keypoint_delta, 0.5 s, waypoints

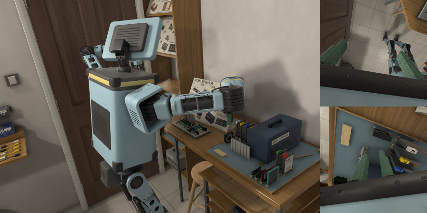R 320 628 1178, 0 100 0, 45 0 89, 24. L -216 442 1670, 0 100 0, 58 0 -82, 110. Base. Camera 791, -4 39 92, 99 12 0

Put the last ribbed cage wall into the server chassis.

R517506425482501516517501485 L500500500 B500500500
